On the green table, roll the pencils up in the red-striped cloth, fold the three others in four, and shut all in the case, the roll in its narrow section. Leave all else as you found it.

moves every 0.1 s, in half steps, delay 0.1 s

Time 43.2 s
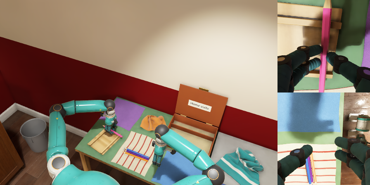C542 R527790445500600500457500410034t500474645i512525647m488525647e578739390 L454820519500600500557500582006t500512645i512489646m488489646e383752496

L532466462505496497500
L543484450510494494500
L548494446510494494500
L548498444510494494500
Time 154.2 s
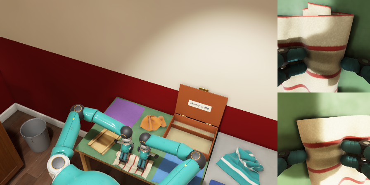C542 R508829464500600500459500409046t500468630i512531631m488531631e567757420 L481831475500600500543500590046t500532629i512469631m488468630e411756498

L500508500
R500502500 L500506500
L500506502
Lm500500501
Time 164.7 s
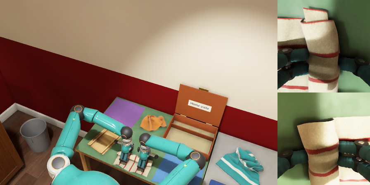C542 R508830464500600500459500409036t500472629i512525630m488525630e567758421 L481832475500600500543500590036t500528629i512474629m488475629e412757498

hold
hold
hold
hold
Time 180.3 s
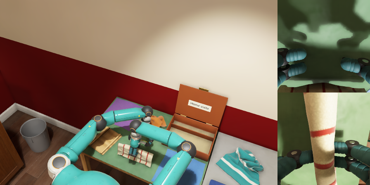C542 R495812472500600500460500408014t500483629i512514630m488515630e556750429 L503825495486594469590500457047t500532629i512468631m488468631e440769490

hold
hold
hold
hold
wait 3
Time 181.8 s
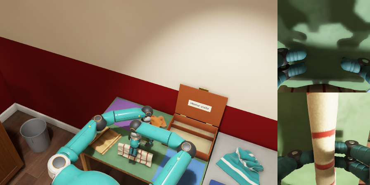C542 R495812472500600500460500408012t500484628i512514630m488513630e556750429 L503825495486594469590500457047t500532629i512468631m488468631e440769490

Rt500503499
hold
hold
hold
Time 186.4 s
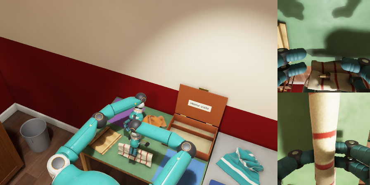C542 R495812472500600500460500408012t500484629i512514630m488513630e556750429 L489812505478585453590500457047t500532629i512468631m488468631e442762488

R501500502507500496500
R503498507514500493500
R502498509521500491500
R506498510527500488500
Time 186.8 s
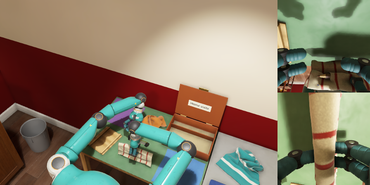C542 R495811474505599510460511409012t500484629i512514630m488513630e556748429 L489812505478585453590500457047t500532629i512468631m488468631e442762488

R506500510530500487500e497478493
R505500512530500485500e495478497
R504500509530500485500
R503504507530500487500
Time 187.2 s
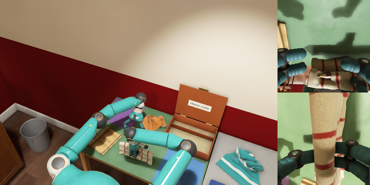C542 R497811476516593532463536414012t500485629i512514630m488513630e555745428 L489811505478585453590500457047t500532629i512468631m488468631e442761488

R503512505523500489500
R501518502516500492500
R497526495507500497500
R493532488498500501500
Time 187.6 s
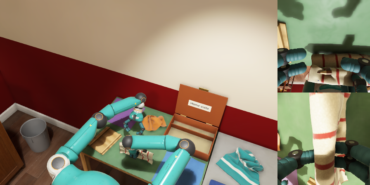C542 R497815477521587544465549420012t500485629i512514630m488513630e554746430 L489812505478585453590500457047t500532629i512468631m488468631e442762488

R490530481488500505500
R489528475479500509500
R488522474474500512500
R488520474472500514500
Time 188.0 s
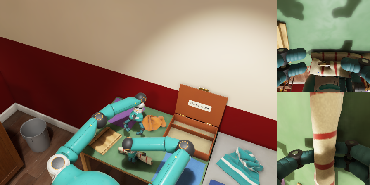C542 R495821472515593532462535414012t500485629i512514630m488513630e555750431 L489812505478585453590500457047t500532629i512468631m488468631e442762488

R488520473472500514500
R489518475470500513500
R489514477472500514500
R489512479476500513500
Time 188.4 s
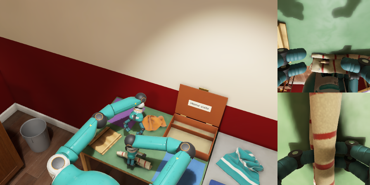C542 R492825466505599511460512409012t500485629i512514630m488513630e556754431 L489812505478585453590500457047t500532629i512468631m488468631e442762488

R492510484481500510500e502510500
R494506490486500505500e500504502
R499504496493500503500i500497500e500500500
Re500502500
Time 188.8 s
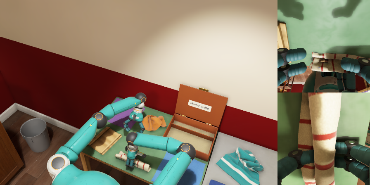C542 R490827463500600501460501408011t500485628i512513630m488513630e557756431 L489812505478585453590500457047t500532629i512468631m488468631e442762488

hold
hold
Rm500497499
hold
hold
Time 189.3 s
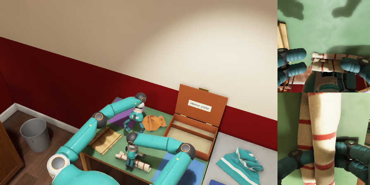C542 R490827463500600501460501409011t500485629i512513630m488513630e557756431 L489812505478585453590500457047t500532629i512468631m488468631e442761488

hold
hold
R501502502t500499500i500501500m500501500
R503500507t500491501i500510500m500510500
R504500509t500485501i500517500m500517500
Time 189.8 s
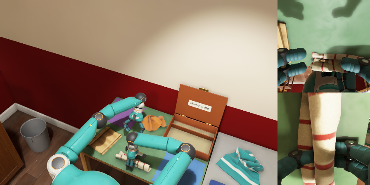C542 R491827464500600501460501408013t500484629i512514630m488514631e557756431 L489812505478585453590500457047t500532629i512468631m488468631e442762488

R504498509t500484502i500516500m500516500
R506496510
R505496512t500495501m500505500
R505496512i500502500
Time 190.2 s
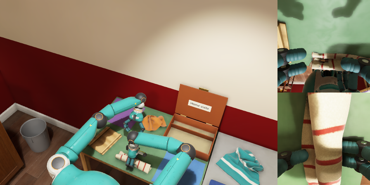C542 R492826466500600501460501409045t500468631i512530630m488530631e557756431 L489812505478585453590500457047t500532629i512468631m488468631e442761488

R504496511
R505498512t500500499
R505498512
R505498512
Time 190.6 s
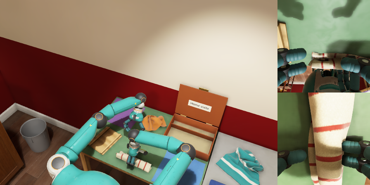C542 R493826468500600501460501408047t500467630i512531630m488531631e557756431 L489812505478585453590500457047t500532629i512468631m488468631e442761488

R505498514
R505498514
R505498512
R506498510
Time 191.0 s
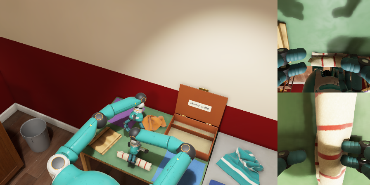C542 R494825471500600501460501408047t500467630i512531630m488531631e557756431 L489812505478585453590500457047t500532629i512468631m488468631e442761488

R506498510
R504498509
hold
hold
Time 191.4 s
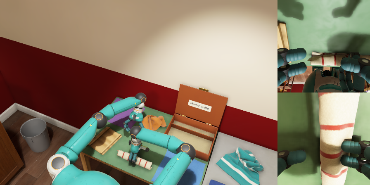C542 R495825473500600501460501408047t500467630i512531630m488531631e557756431 L489812505478585453590500457047t500532629i512468631m488468631e442761488

hold
hold
hold
R500482500
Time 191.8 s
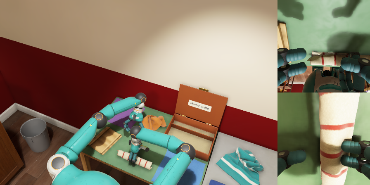C542 R495825473500600501460501408047t500467630i512531630m488531631e557756431 L489812505478585453590500457047t500532629i512468631m488468631e442761488

R501462502
R504442509e495466495
R505432514e491460496
R505444515
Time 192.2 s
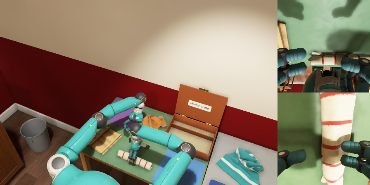C542 R495815474500600501460501408047t500467630i512531630m488531631e556750430 L489812505478585453590500457047t500532629i512468631m488468631e442762488

R504466511
R501486506
R500496502
hold
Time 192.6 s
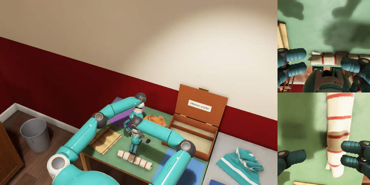C542 R496809476500600501460501408047t500467630i512531630m488531631e555748430 L489812505478585453590500457047t500532629i512468631m488468631e442762488

hold
Rt500499502i500502502m500502502
Rt500492510i500511510m500511510
Rt500475516i500526516m500526516
Rt500468514i500532514m500532514
Rt500470507i500527507m500527507
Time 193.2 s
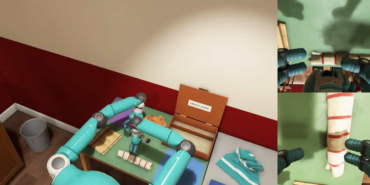C542 R496809476500600501460501408080t500452643i512549644m488549644e555748430 L489812505478585453590500457047t500532629i512468631m488468631e442762488

hold
Rt500489498i500509499m500509499
Rt500495499m500505499
hold
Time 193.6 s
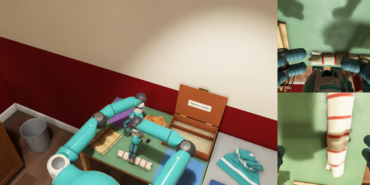C542 R496809476500600501460501408126t500427646i512571647m488571647e555748430 L489812505478585453590500457047t500532629i512468631m488468631e442762488

Ri500502500 Lt500502502i500498502m500499502
Lt500510510i500489509m500490509
Lt500523516i500474515m500474515
Lt500536514i500468514m500468514
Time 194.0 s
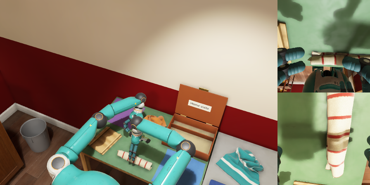C542 R496809476500600501460501408126t500425646i512574646m488573647e555748430 L489812505478585453590500457067t500542639i512457640m488457640e442762488

Lt500528508i500473508m500473508
Lt500518501
Lt500509498i500491499m500491499
Lt500505499i500495499
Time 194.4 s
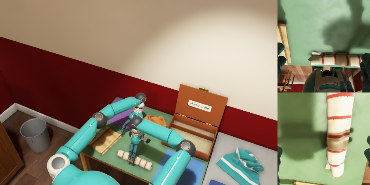C542 R496809476500600501460501408126t500425646i512574647m488573647e555748430 L489812505478585453590500457125t500572646i512429647m488430648e442762488

hold
hold
R503498507t500509500i500491500m500492500 L497498503501494502500t500489500i500509500m500508500
R503496515t500512500i500488500m500488500 L494494507503486503500t500488500i500512500m500512500
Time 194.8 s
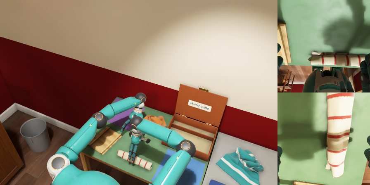C542 R496809476500600501460501408126t500427646i512572647m488572647e555748430 L489811506478585453591501459126t500573646i512428647m488428647e441761488

R503494521i500489500m500489500 L491492512508478502500t500489500i500512500m500512500
R504492526t500509499i500490499m500489499 L488490518512472503500t500492499i500511499m500511499
R508490529t500507500i500489500m500489500 L487488520511468505500t500493500i500511500m500511500
R507490530t500506500i500489500m500489500 L488488518511468505500i500512500m500511500
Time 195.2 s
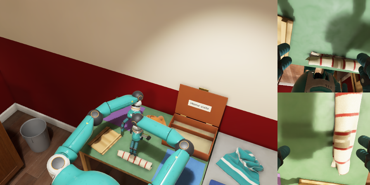C542 R497807482500600501460500408099t500440646i512557647m488556647e553749431 L486809509485588456597506478098t500559646i512444646m488444646e434758492

R507492530500500498500t500506500i500488500m500488500 L488490518512468503500t500494500i500512500m500512500
R505492530500502498500t500507500i500488500m500488500 L487490520512468503500t500494500i500512500m500512500
R505490530t500507500i500488500m500488500 L487490520511468505500t500492499i500512500m500512500
R507490530t500508500i500488500m500488500 L488490518511468505500t500492499i500512500m500512500
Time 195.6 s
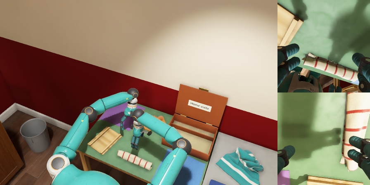C542 R498805488500600500459500409078t500448646i512543647m488543647e550749434 L484807513492592461600510502077t500552646i512458647m488458647e426755494

R507490530t500509500i500488500m500488500 L488488518513468505500t500491500i500512500m500512500
R507492530t500509500i500488500m500488500e484494508 L488488518513468505500t500491500i500512500m500512500
R507492530t500509500i500488500m500488500 L488490518512468503500t500491500i500512500m500512500
R507490530t500509500i500494500m500495500 L488490518512468503500t500489500i500505500m500505500
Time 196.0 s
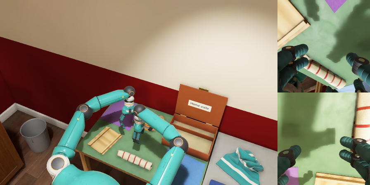C542 R500803495500600500459500409054t500458646i512530647m488529647e546748436 L481805517498595469595511527052t500542645i512472647m488472647e419751496

R505490530t500512500i500494500m500495500 L488488518511468505500t500488500i500505500m500505500
R508490529500502500500t500512500i500496500m500497500 L488488518511470505500t500488500i500503500m500503500
R508492529t500512500m500497500 L488490518511470505500t500495500i500501500m500501500
R505492530t500504499i500495499m500495499 L488490518513468505500t500496499i500506499m500505499
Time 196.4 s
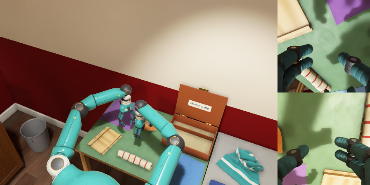C542 R502801501500600500458500409036t500471646i512524647m488524647e542749439 L479803521501597477586511550035t500529646i512476647m488476647e414748496

R505490530t500504499i500499500m500499500 L488490516513468505500t500497500i500501500m500501500
R507490530t500503500 L490490518512468503500t500495499i500503499m500503499
R507492530t500503500 L490490518512468503500t500489497i500507498m500507498
R507492530502502499500 L488490518511468505500t500499500i500501500m500501500
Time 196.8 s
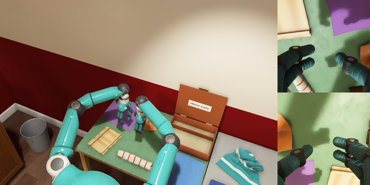C542 R503799508500600500458500409030t500475646i512522647m488523647e537749441 L476801525502599487571508570027t500524644i512480646m488479646e410745496

R505490530 L488490518511468505500t500496499i500503499m500503499e489478493
R505490530 L490490516511470505500t500503502i500495501m500495501
R506490528 L490488514511472505500m500496501
R506492526 L490492514510474502500
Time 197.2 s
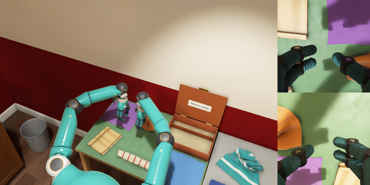C542 R504797514500600501457501410030t500476646i512522647m488523647e529750444 L474799529501600496552503585027t500523645i512479646m488479646e408741494

R504496519 L493494511508480502500i500498501
R504498511 L494496507505486503500
R503498505
hold
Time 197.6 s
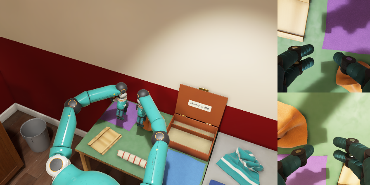C542 R505796517500600501457501410030t500476646i512522647m488523647e525750446 L473798531499600500543500590029t500524645i512477647m488477646e407739494

hold
hold
B503503500
B507509500
L499502504 B512516500
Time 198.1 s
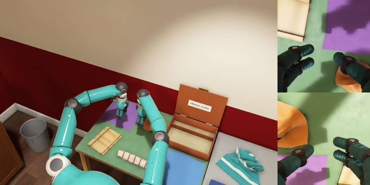C542 R505795518500600501457501410030t500476646i512522647m488523647e525750447 L472797531499600500543500590029t500524645i512477647m488477646e407739496

R497502503498500500500 B517522500
B522527500
B525531500
B526533499
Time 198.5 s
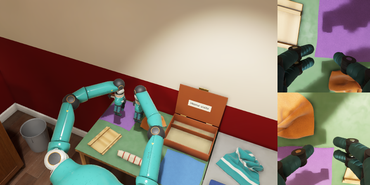C542 R499796529500600501458501409030t500476646i512522647m488523647e518750460 L467797543499600500543500590029t500524645i512477647m488477646e400740509

B527534499
B527534500
B526533500
B524531500
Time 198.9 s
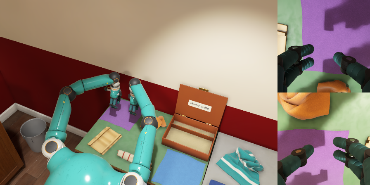C542 R491796547500600501457501410030t500476646i512522647m488523647e509750477 L458798561499600500543500590029t500524645i512477647m488477646e392740526

B520527500
B516521500
B512515500
B508509500
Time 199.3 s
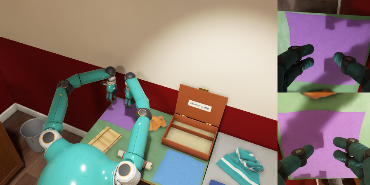C542 R484796559500600500457501410030t500476646i512522647m488523647e504750488 L452798573499600500543500590029t500524645i512477647m488477646e386740537

hold
hold
hold
R500500500
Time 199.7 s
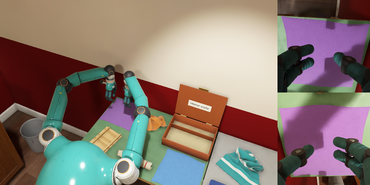C542 R484796560500600501457501410030t500476646i512522647m488523647e503750489 L451797574499600500543500590029t500524645i512477647m488477646e386740538

hold
hold
hold
R500512500 L502512500
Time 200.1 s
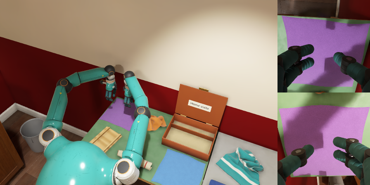C542 R484796561500600501457501410030t500476646i512522647m488523647e503750489 L451798575499600500543500590029t500524645i512477647m488477646e386740538

R502526500 L502526500
R504540501 L504542501
R504548499 L503550503
R502556499 L506556501
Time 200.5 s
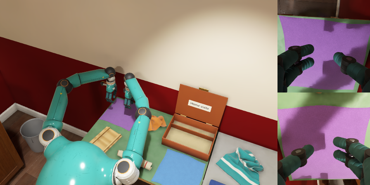C542 R484802561500600501457501410030t500476646i512522647m488523647e506754489 L452804575499600500543500590029t500524645i512477647m488477646e386743539

R502558499 L506558501
R504558501 L506558501
R506556501 L503556503
R502552500e506524501 L504552501
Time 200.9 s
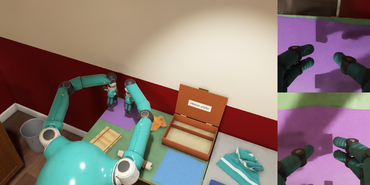C542 R485815561500600501457501410030t500476646i512522647m488523647e509761490 L453817575499600500543500590029t500524645i512477647m488477646e388749541

R502546499500500502500e503518503 L504546501
R502534499 L502534500500500498500
R502524500 L502522500
R500512500 L500514500
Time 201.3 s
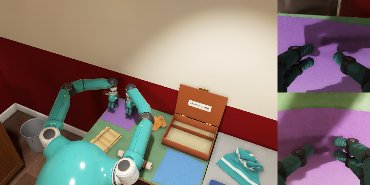C542 R486824561500600500457500410030t500476646i512522647m488523647e509764490 L454825575500600500543500590029t500524645i512477647m488477646e388752541

hold
hold
hold
R500502500 L500502500
L500504500
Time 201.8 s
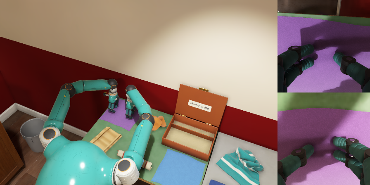C542 R485825561500600500457500410030t500476646i512522647m488523647e509765490 L454827575500600500543500590029t500524645i512477647m488477646e388752541

R500504500 L500508500
L500510500
R500504500 L500510500
hold
R500504500 L500512502
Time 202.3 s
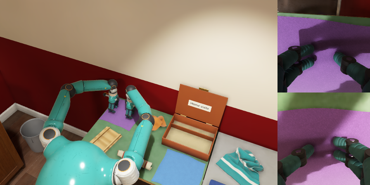C542 R485825561500600500457500410029t500476646i512522647m488523647e509765490 L454828575500600500543500590029t500524645i512477646m488478646e388753542

R500506500i500501500 L500510502
hold
Lm500499501
Ri500502500
Rm500501500
Ri500502501
Rt500505500i500496500m500496500 Lt500495500i500504501m500504501
Lm500504500
Rt500505500i500496500 Lt500495500i500504500m500505500
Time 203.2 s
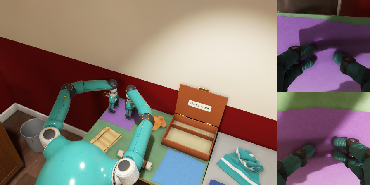C542 R485825561500600501457500410025t500479645i512521646m488521646e510765490 L454827575500600500543500590024t500521646i512479647m488479647e388753542

Rt500505500i500496500m500495500 Lt500495500i500505500m500505500
Rt500505500i500496500 Lt500495500i500505500m500505500
Rt500505500i500496500m500496500 Lt500495500m500505500
Rt500505500i500496500m500495500 Lt500495500i500504500m500504500
